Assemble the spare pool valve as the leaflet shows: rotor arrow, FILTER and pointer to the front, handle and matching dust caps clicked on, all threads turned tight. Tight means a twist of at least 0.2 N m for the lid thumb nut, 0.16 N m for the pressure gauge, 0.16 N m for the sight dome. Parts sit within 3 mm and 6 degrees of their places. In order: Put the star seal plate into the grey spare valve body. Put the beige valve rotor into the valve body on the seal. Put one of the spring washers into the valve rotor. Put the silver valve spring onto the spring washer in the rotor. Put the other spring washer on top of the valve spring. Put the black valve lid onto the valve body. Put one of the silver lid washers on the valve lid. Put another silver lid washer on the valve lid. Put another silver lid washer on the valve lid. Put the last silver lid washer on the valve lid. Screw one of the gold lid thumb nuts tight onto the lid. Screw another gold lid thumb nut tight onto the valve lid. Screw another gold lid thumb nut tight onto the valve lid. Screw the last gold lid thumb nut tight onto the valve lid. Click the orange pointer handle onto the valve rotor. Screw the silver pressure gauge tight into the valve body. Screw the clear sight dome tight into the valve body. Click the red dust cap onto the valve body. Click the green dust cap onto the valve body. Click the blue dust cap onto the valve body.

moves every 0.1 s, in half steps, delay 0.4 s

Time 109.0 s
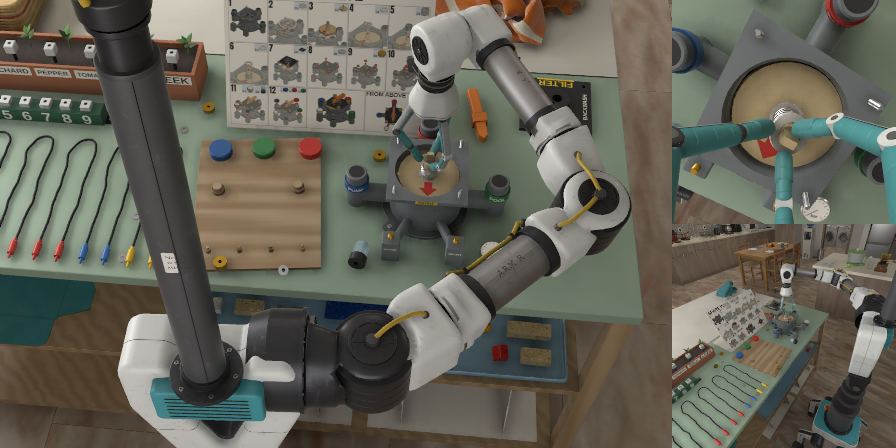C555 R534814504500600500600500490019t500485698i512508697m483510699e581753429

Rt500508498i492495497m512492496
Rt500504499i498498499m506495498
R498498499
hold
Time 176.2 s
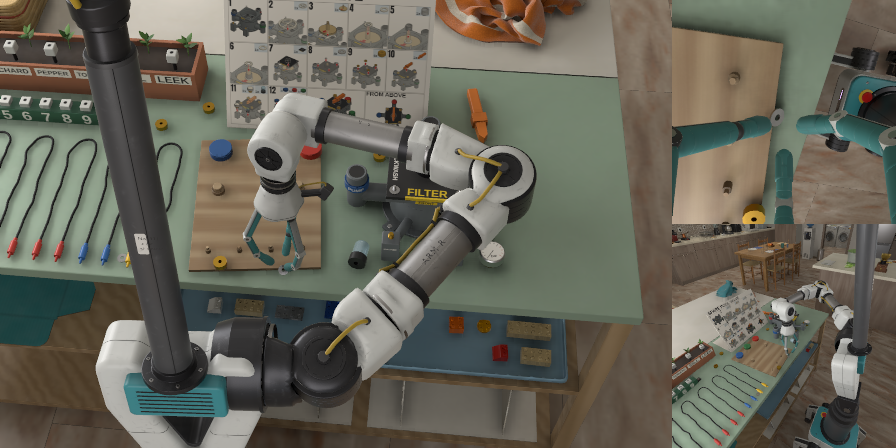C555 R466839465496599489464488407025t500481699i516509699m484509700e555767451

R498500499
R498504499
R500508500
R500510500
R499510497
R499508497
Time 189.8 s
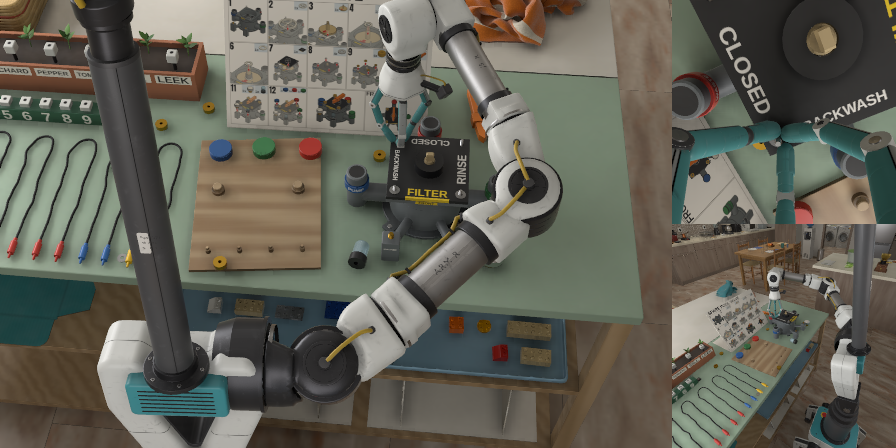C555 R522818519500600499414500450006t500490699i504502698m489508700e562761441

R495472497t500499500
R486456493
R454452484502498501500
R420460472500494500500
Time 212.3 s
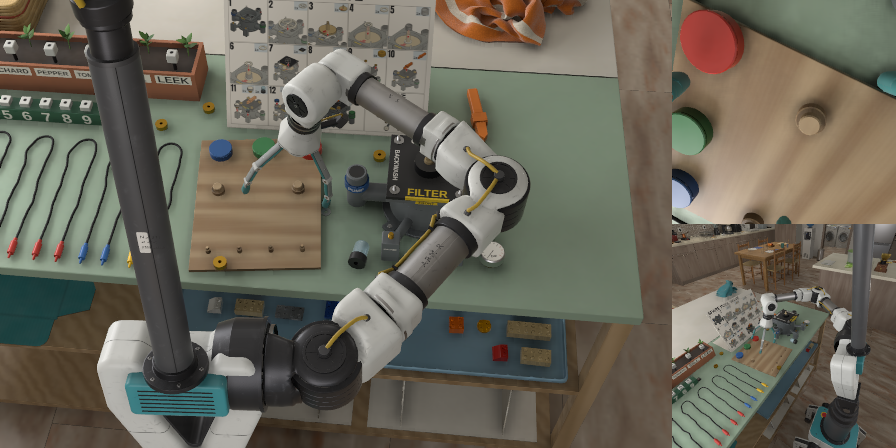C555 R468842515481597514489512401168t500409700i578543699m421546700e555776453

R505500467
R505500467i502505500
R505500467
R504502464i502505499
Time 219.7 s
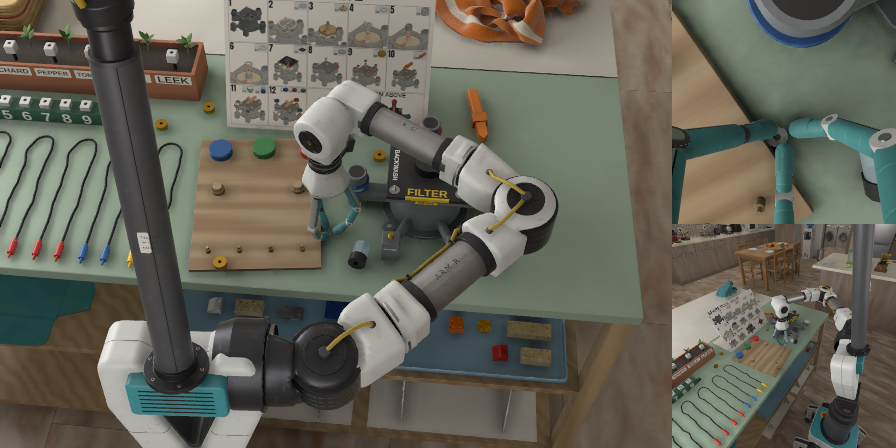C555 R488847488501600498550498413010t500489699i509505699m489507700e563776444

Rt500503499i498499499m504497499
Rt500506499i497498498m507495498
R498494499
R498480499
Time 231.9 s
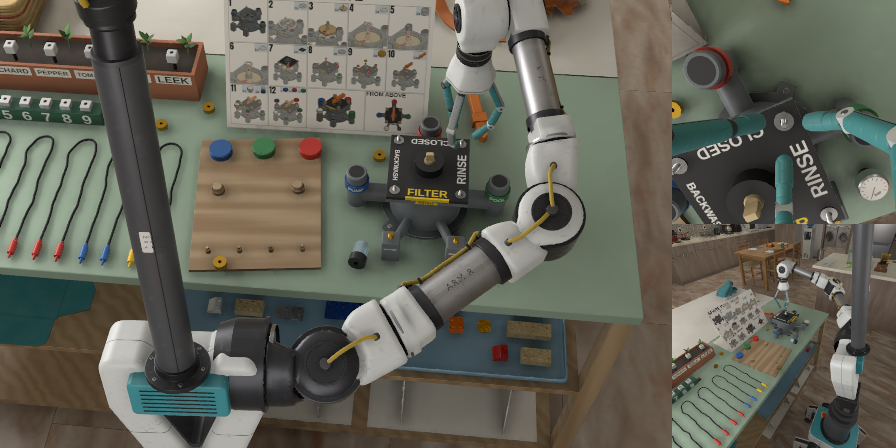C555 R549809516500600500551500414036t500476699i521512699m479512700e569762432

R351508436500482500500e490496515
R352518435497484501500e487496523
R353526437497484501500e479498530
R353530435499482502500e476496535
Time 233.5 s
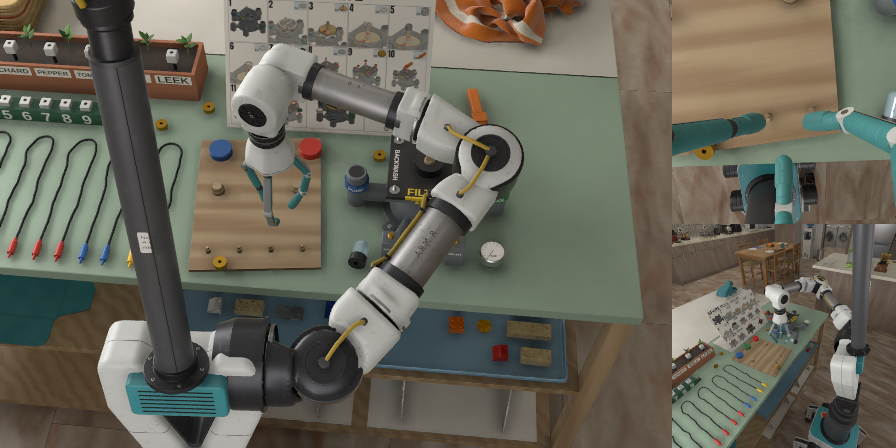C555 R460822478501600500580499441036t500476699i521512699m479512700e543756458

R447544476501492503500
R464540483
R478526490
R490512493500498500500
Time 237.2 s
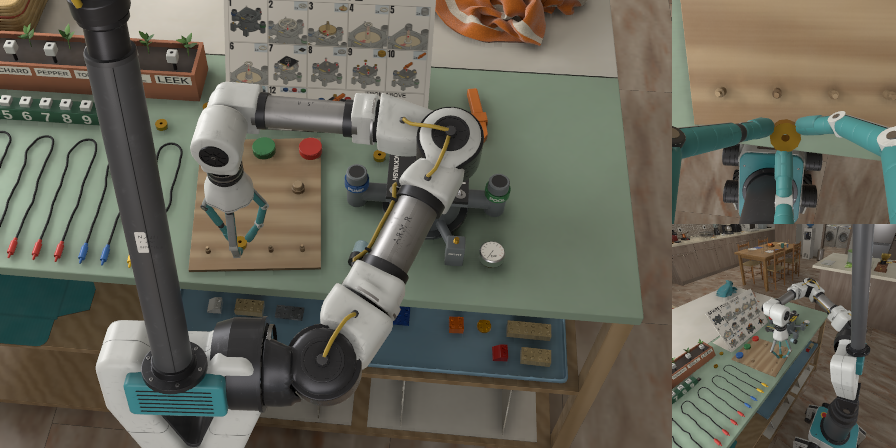C555 R453828471499600500589501454020t500484699i515509699m486508699e541759460

R649452523501488498500m510496498
R651456524501488498500
R653458523499488497500e566526405
R653460523499488497500e554520413
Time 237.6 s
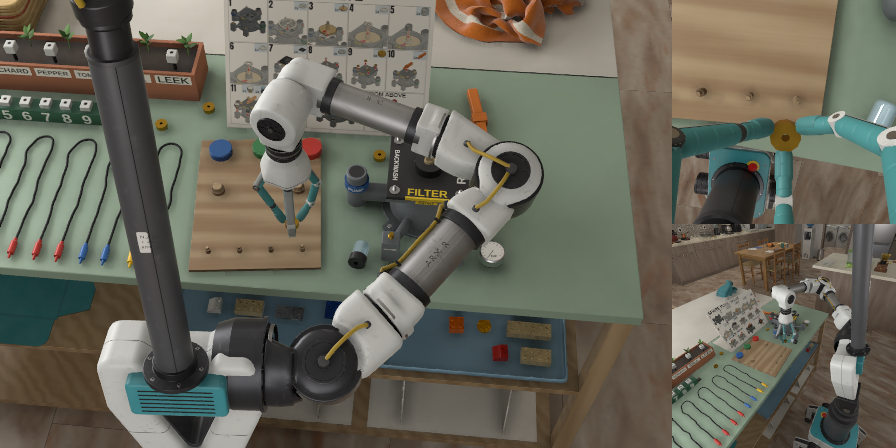C555 R478819476499600500592501461020t500484699i515509699m486508699e560761444

R653464523499488497500
R651466524502488496500i489495496m511494495
R649470523502488496500t500507498i488494496m512493495
R641476522501488498500t500508498i486494495m513493495
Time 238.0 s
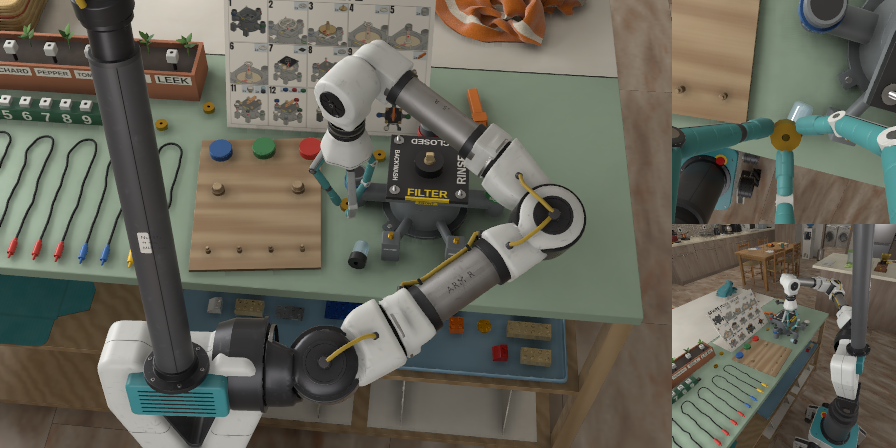C555 R503813480499600500594501467020t500484699i515509699m486509700e571765429

R631484519499488497500
R614492518499490497500
R595500515501492498500t500507498i489495496m511495496
R569510509501494498500t500508498i488494496m512494496
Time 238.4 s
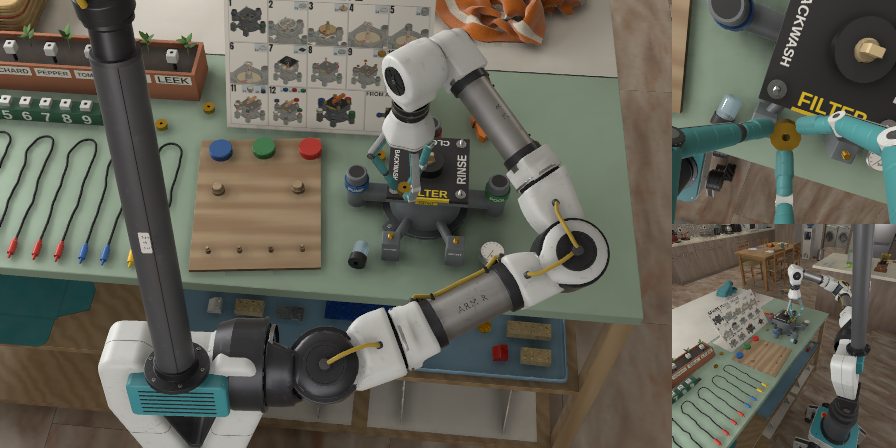C555 R528808484499600500596501474020t500484699i515509699m486508699e577769418

R544522506t500505499i491496497m509496497
R521522502
Ri490495497
R501504498501500498500
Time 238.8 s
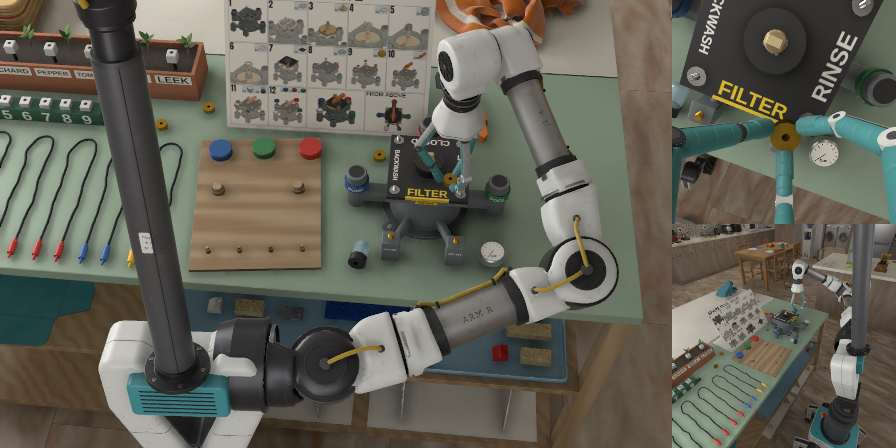C555 R546809487499600500598501479020t500485699i515509699m486508699e579771413

hold
hold
hold
hold
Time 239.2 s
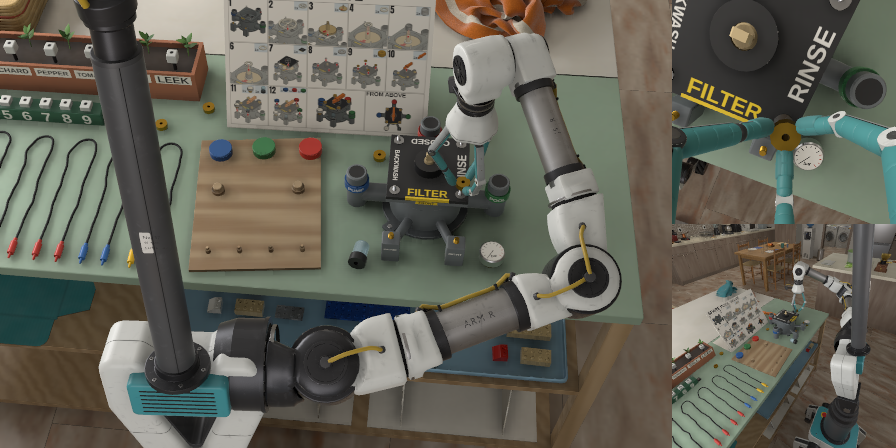C555 R548811488500600500598500479020t500484699i515509699m486509699e580773411

hold
R496496498
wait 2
R495496497e502498496
R491498496e503494495
R491502496e501498494
R493506497
R495508496
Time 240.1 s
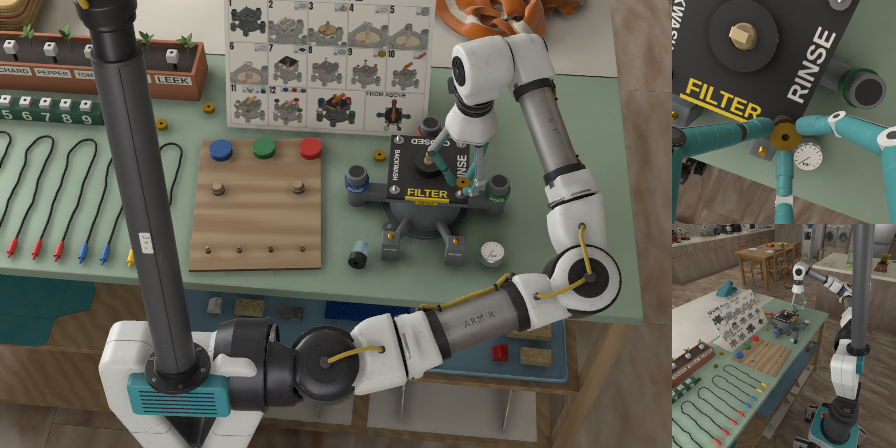C555 R548811488500600500598500479020t500484699i515509699m486509699e580773412

R497508496
R497508496
R498508499
R498510499
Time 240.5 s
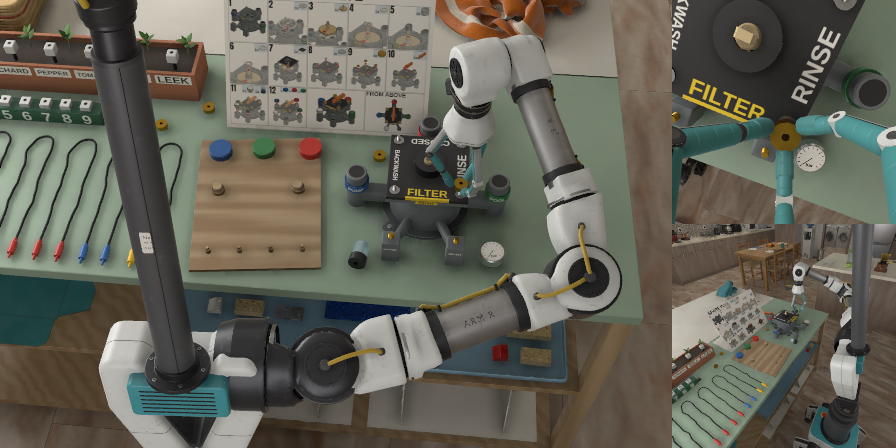C555 R547812487500600500598500479020t500484699i515509699m486509699e580772411

R496512498t501506498i489496496m510495496
R496508498
hold
hold
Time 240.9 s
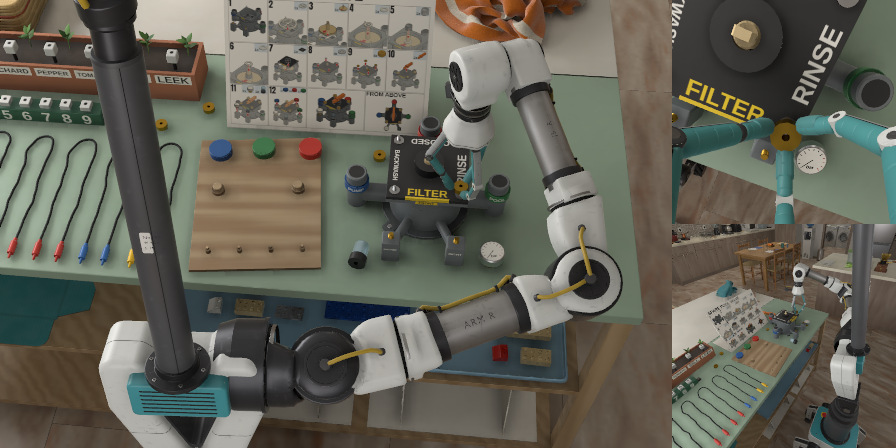C555 R548815487500600500598500479020t500484699i515509699m486509699e580773411

R498500499t500504499i492496498m509495497
R500502500t500501499i497498499m503498499
Rt500499500i501500500m499500500
R501504498t500499500i501501500m499501500
R504502482t500498500i502501500m499501500
R510500469i502501500m499501500
R511496481t500499500
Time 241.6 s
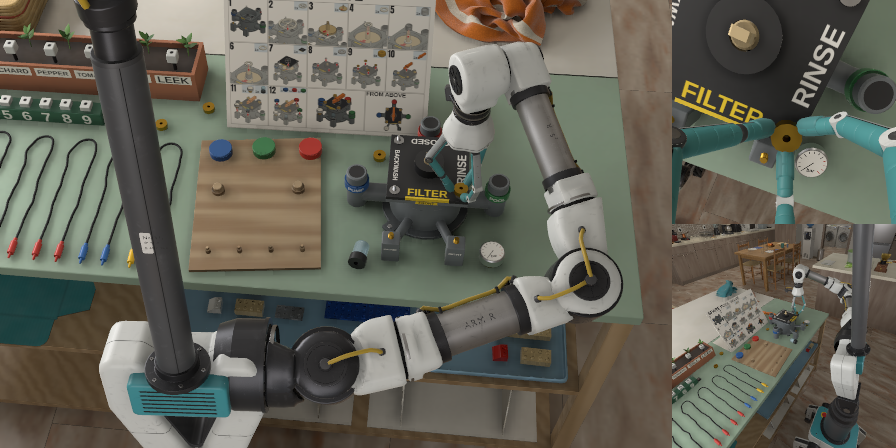C555 R548816487500600500598500479021t500484699i515510699m485509699e580773410

R509496509
R512498539i499500500
R515498552t500504499i498499500
R499498530t500506499
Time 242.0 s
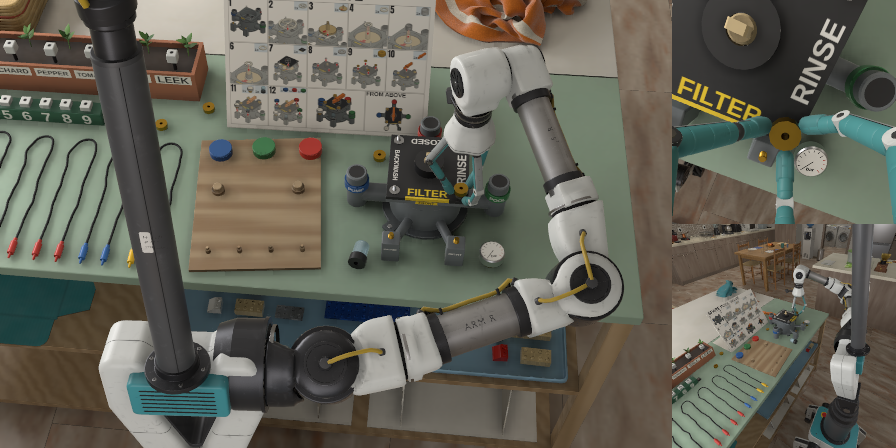C555 R549816484500600500598500479028t500480699i518512699m483511699e581774407

R474498503t500507498
R447496485t500501500
R440496482t500498500
R468496480t500497501
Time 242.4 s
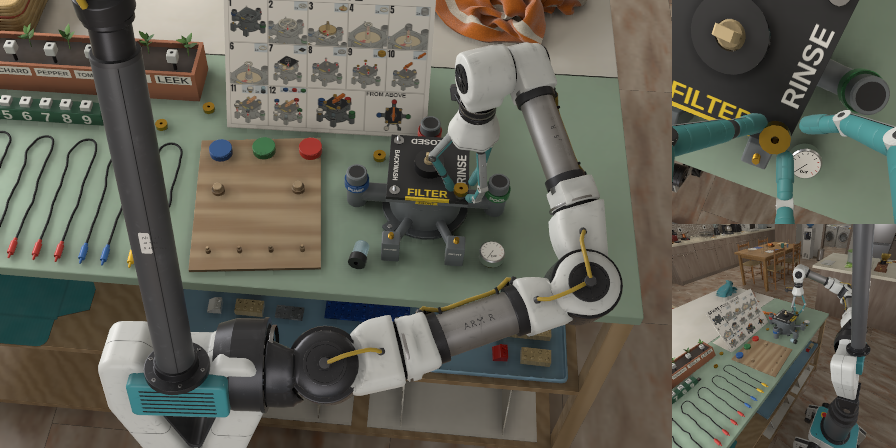C555 R551816491500600499598500479026t500482699i517511699m483511699e580773412

R502496474m503490498
R532498462m502495499
R539498457i499501500m500499500
R529498481i496504500
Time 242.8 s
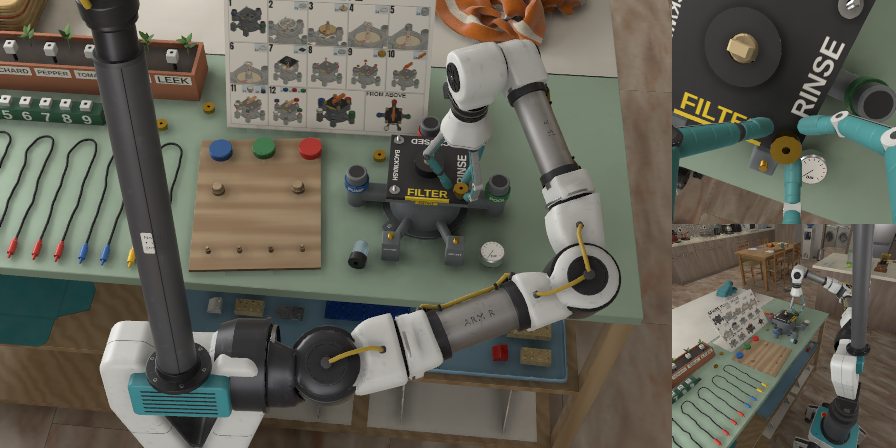C555 R544816489500600500598500479028t500482699i516511699m481513700e579773413

R517498515i491503499
R513498546i495500499m500501500e491486531
R512498557i499500499
R497498534t500504499
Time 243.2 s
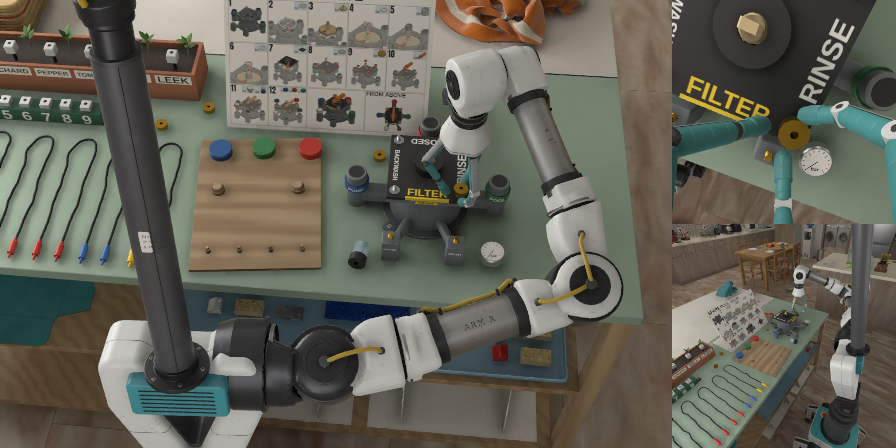C555 R548816484500600500598500479030t500481699i524510701m483509699e581775407

R474498503i501500500
R447496485
R442496483t500499500
R468496480
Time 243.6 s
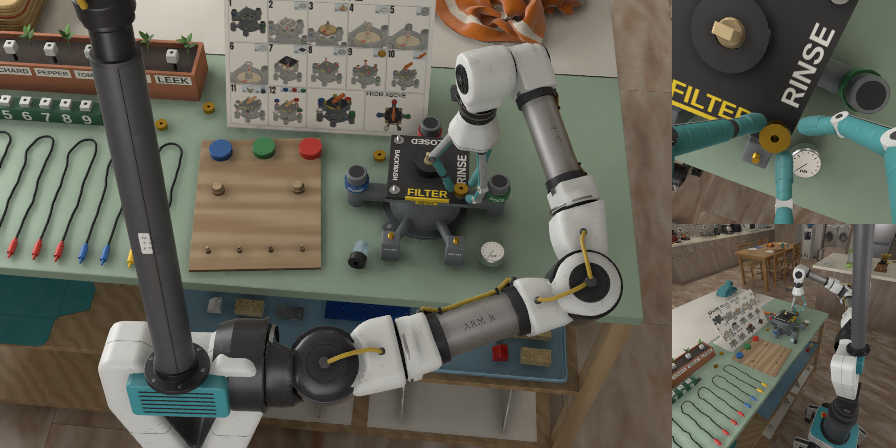C555 R551816491500600499598500479027t500480700i516511699m483510699e579773412

R502496474m502490499
R533498460m502495499
R540498455m500499500
R529498481m500501500
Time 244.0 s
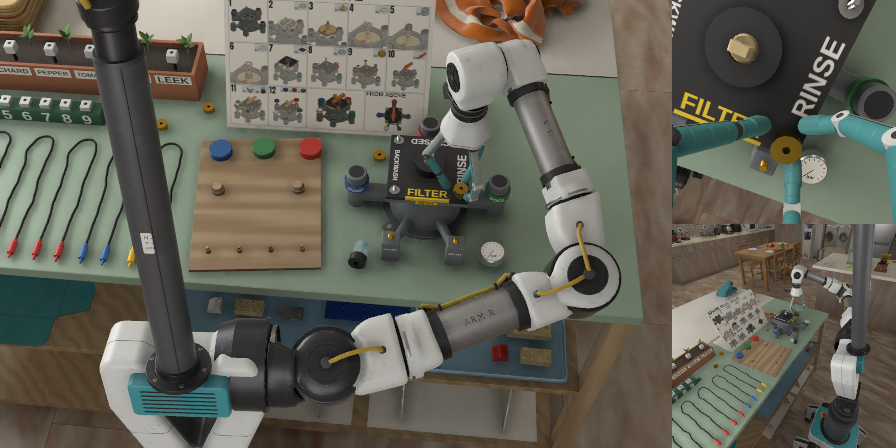C555 R545816489500600500598500479031t500480699i517511699m480517700e579773413

R516498517i491503499
R512496548
R512498557i500499500
R497498534t500504499
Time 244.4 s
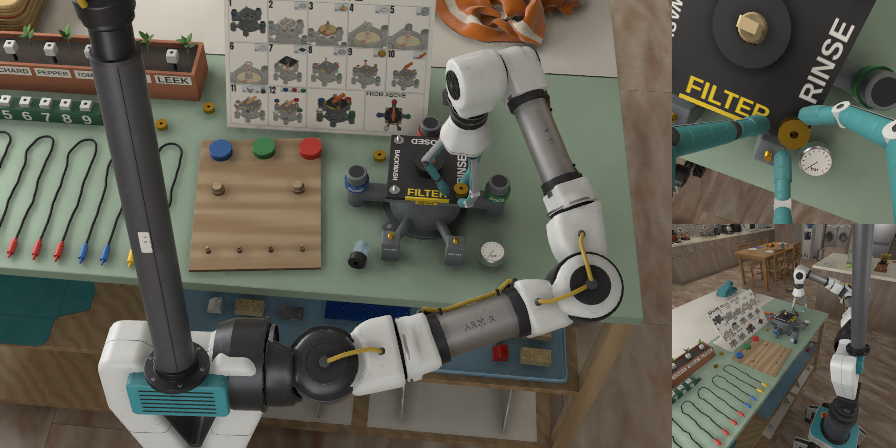C555 R548817484500600500598500479031t500480699i523511700m482509699e581775406

R472498502t500504499
R447496485t500501500e500494500
R441496480
R468496480t500499500m499493500
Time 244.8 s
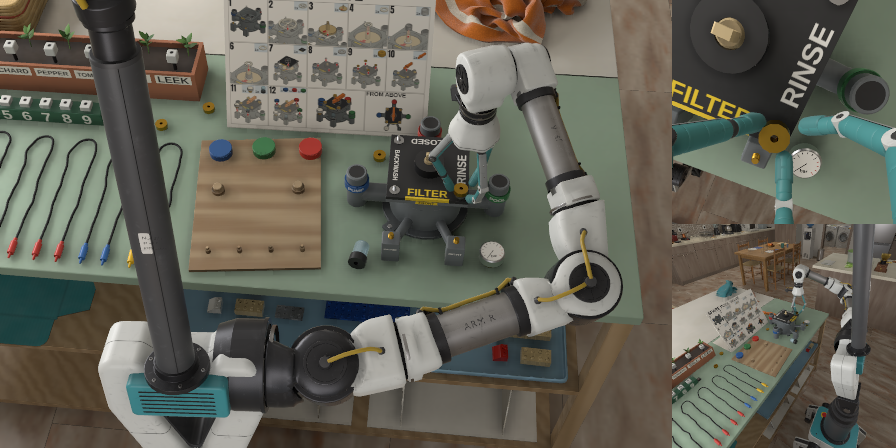C555 R551817491500600499598500479028t500479699i517510699m483510699e580774412

R502496474m502490499
R532498462
R542496456m500499500
R531498482m500501500
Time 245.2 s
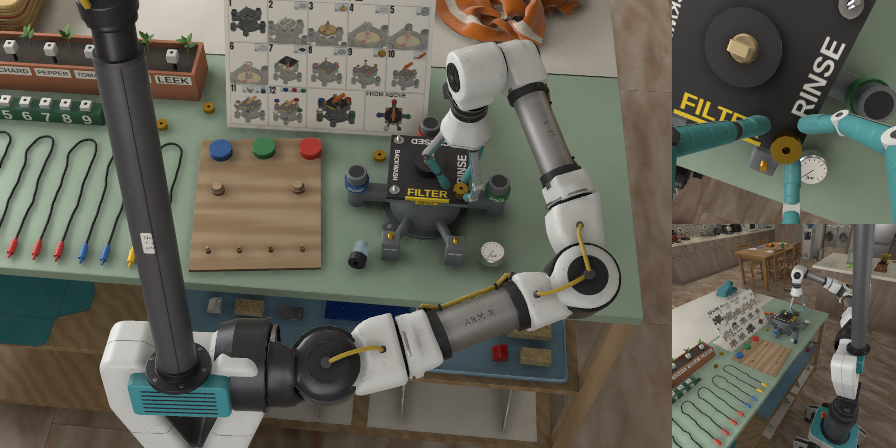C555 R545816489500600500598500479031t500480699i517510699m479515700e579773412

R517498515
R510498547i496501499m500501500
R510498556t500501500i499500500
R497498534t500504500
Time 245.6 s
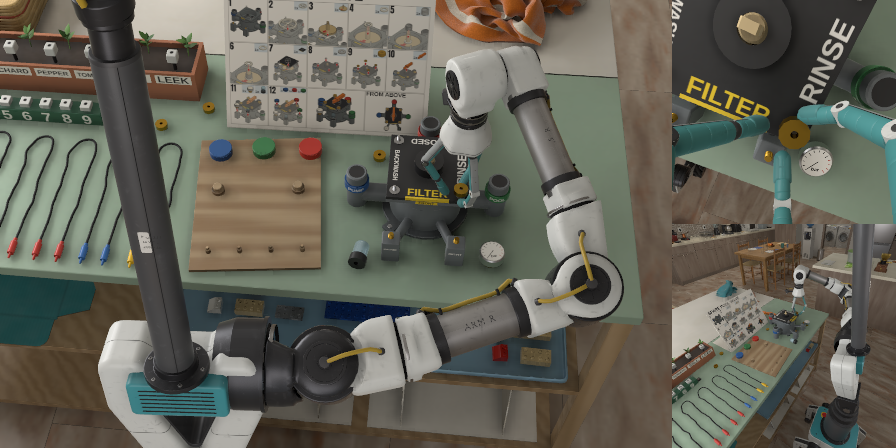C555 R548816484500600500598500479032t500479699i524510700m482509700e581775406

R472498502t500504500
R447496485t500501500
R440496482
R468496480t500499500m500493499
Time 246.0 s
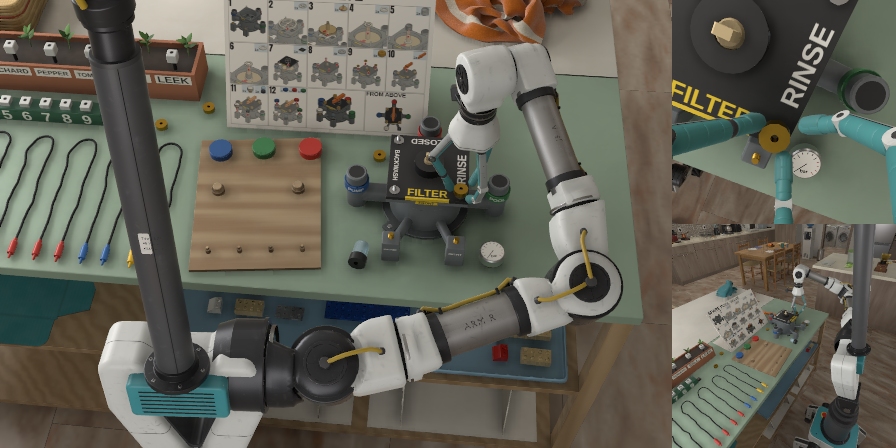C555 R551816490500600500598500479029t500478699i517511699m482510700e580773412

R504496473m503490498
R533498460m502497499
R542498456m500500501
R531498482m500501501
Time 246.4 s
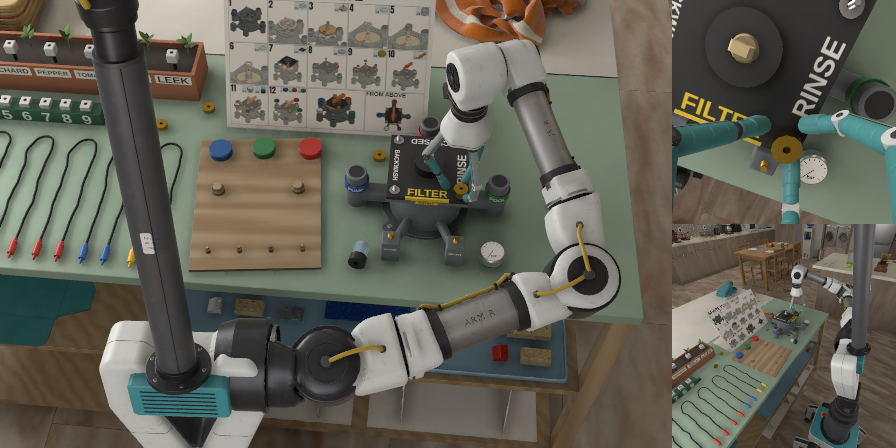C555 R544816489500600500598500479031t500480700i517511699m479515701e579773413

R517498515i491503499
R506496543
R503498548i499500500e491486533
R493498523i501499500
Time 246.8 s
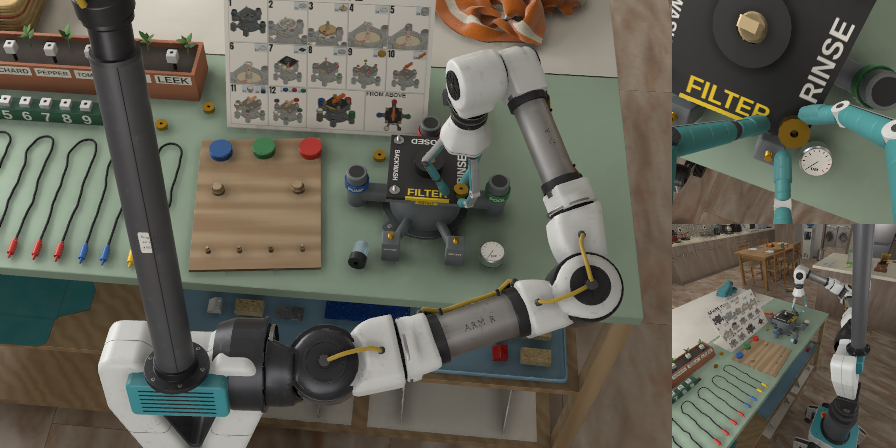C555 R549817483500600500598500479030t500480700i520511700m482510700e581775406

R484498492t500504499
R478496481t500501500
Rm500499499
hold
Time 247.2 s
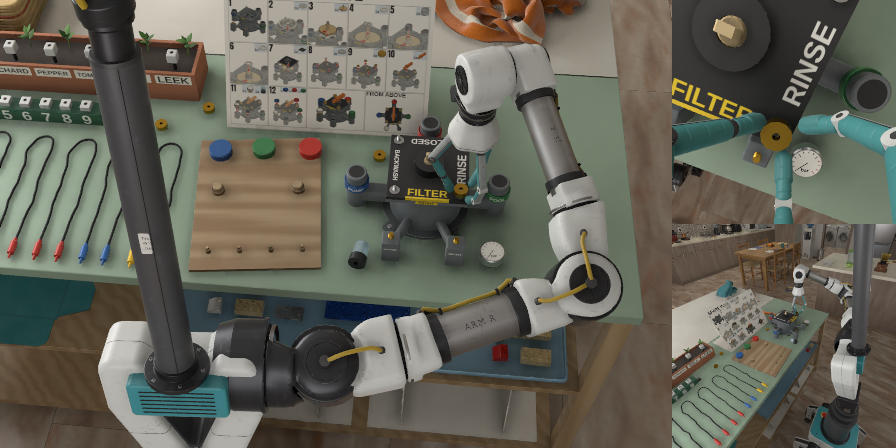C555 R550817489500600499598500479029t500478700i517511700m482510700e580773411

hold
hold
R503496479
R509496467
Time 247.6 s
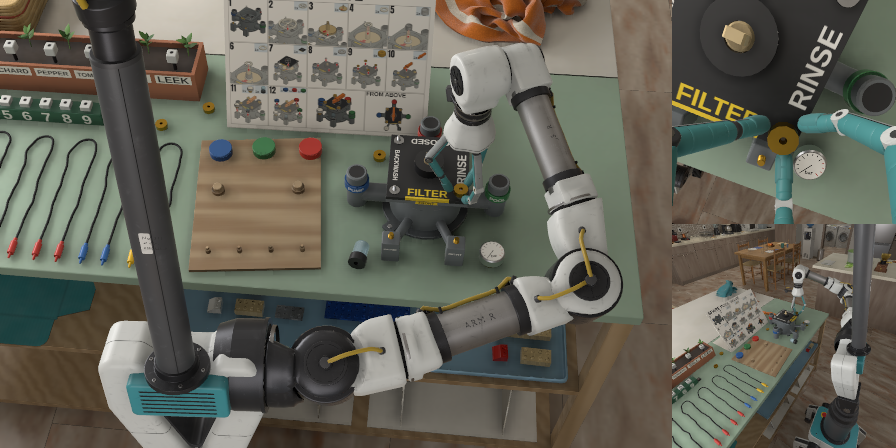C555 R548817488500600500598500479028t500480700i518510700m482510700e580773410

R512496479
R511496510
R511498541
R514498554t500502499
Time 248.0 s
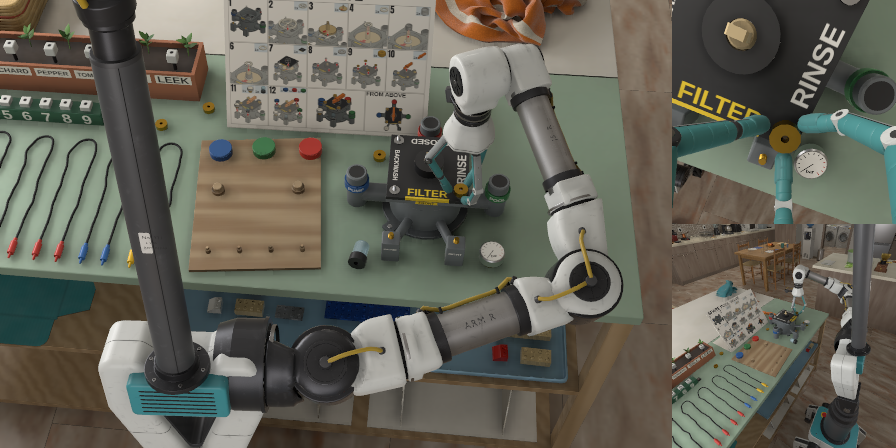C555 R548817486500600500598500479028t500480700i518510700m482510699e581774408

R498498532
R472498502t500504499
R448496484t500501500
R441496480
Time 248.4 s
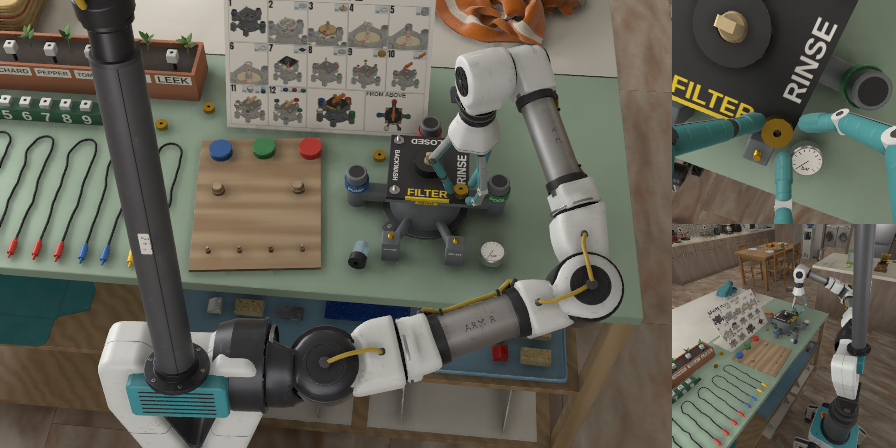C555 R550816489500600500598500479030t500477700i518510700m482510699e580774411

R468496480t500499500m499494500
R502496474m502490499
R532498462m502497500
R539498457m500499500
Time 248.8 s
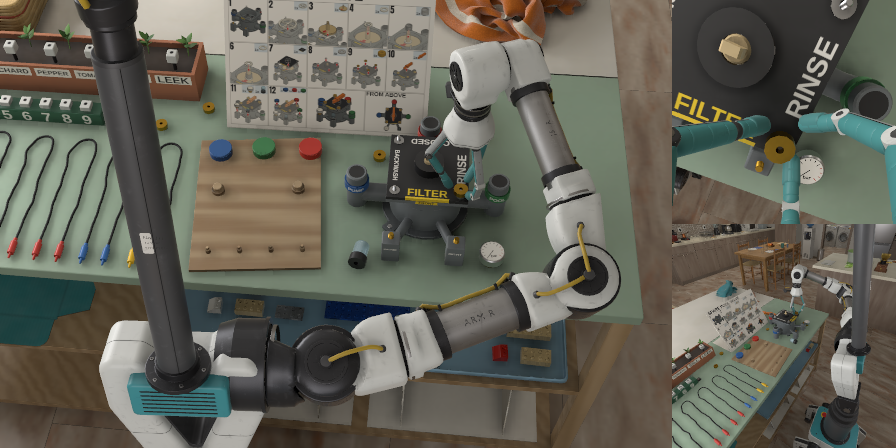C555 R546816489500600500598500479032t500480699i518510700m480518700e579773412

R529498481m500501500
R516498517i491503499
R512496548m500501500e491486531
R512498557i499500500
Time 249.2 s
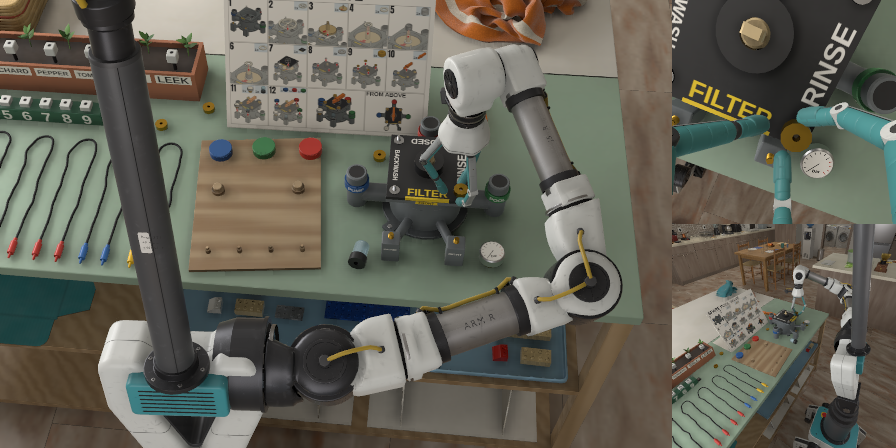C555 R548816485500600500598500479032t500480699i525508701m482509699e581775408

R497498534t500504499
R472498502t500504499
R447496485t500501500
R443496481
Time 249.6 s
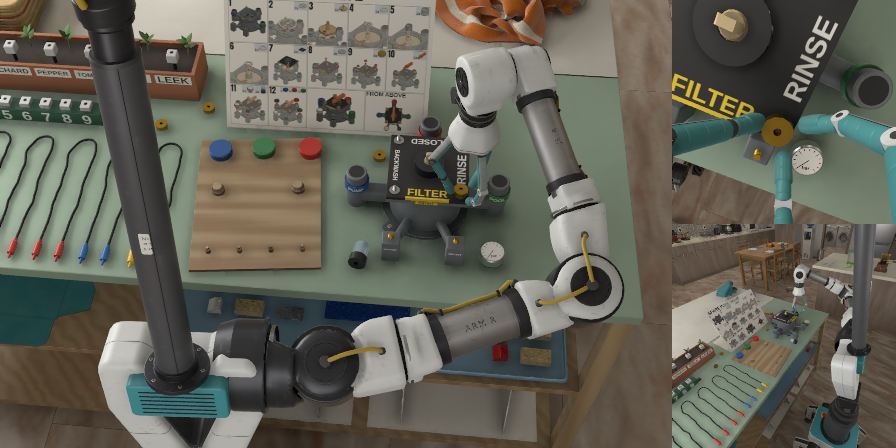C555 R550816489500600500598500480030t500477700i517511700m482510699e580774411

R468496480m499493500
R502496472m502490499
R532496462
R540496455i500501500m500499500
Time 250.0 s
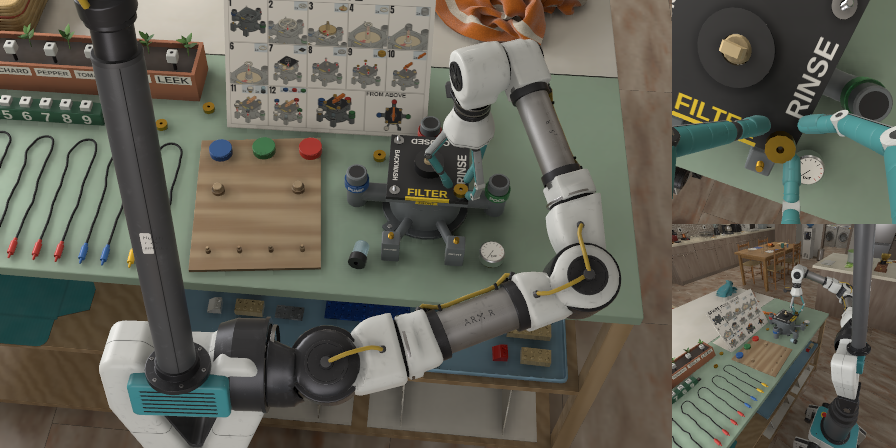C555 R546816489500600500598500479032t500480699i517510700m480518701e579773412

R529498481m500501500
R516498517i491503498
R512498548i496500499m500501500
R511498559i499500500
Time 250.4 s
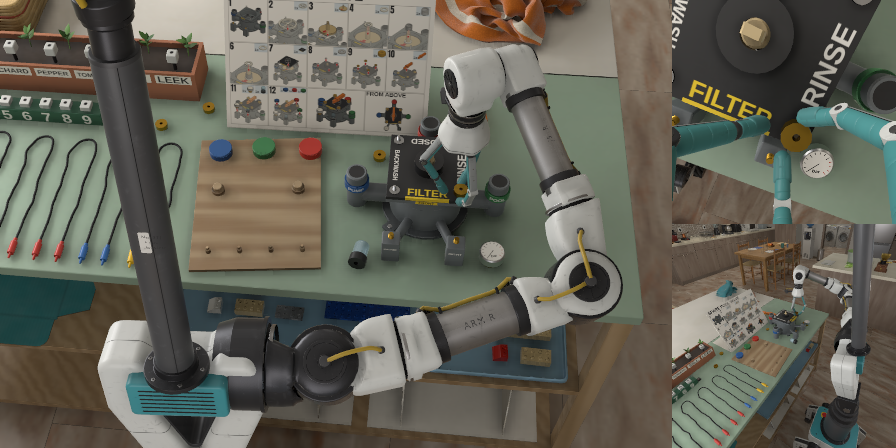C555 R548816485500600500598500479031t500480699i525508701m482509700e581774408

R497500534i501499500
R472498502t500504499
R448496484t500501500
R443496481t500499500e500492500
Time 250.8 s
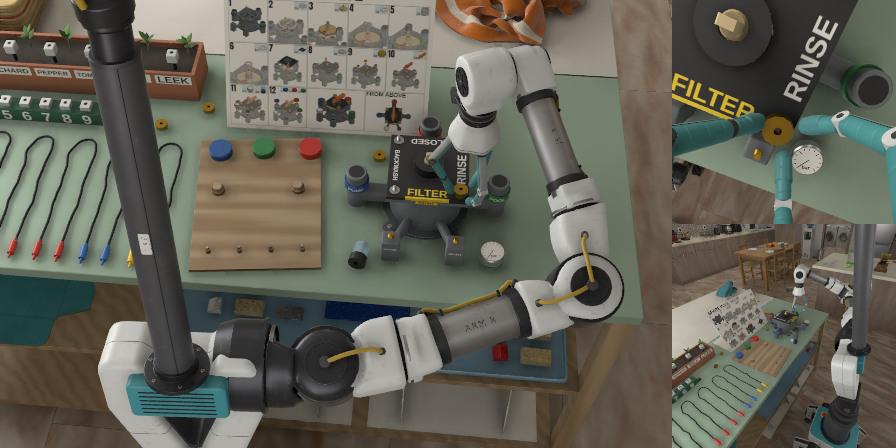C555 R551816490500600499598500479028t500479700i517511699m482510700e580774411

R468496480t500499500e503498490
R503496475m502490498
R532496462m502497499
R541498458m501500500
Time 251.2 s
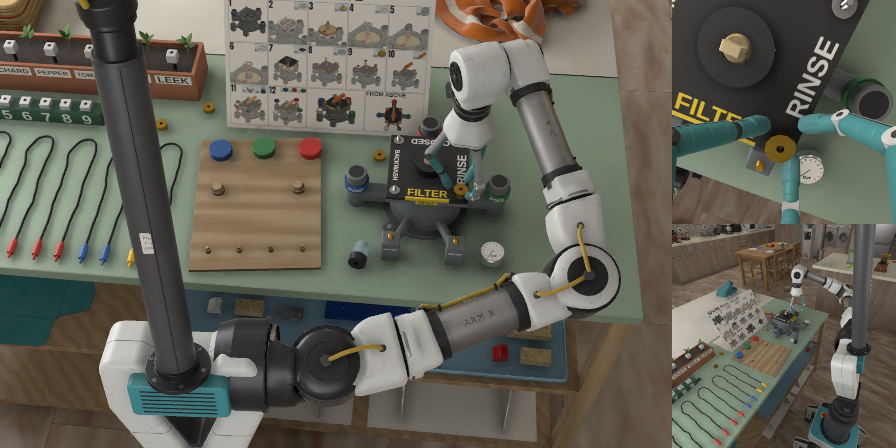C555 R546817489500600500598500479032t500480699i518510699m480518701e579773413

R529498481
R517498515i492503499
R512498548
R512498557i499500500
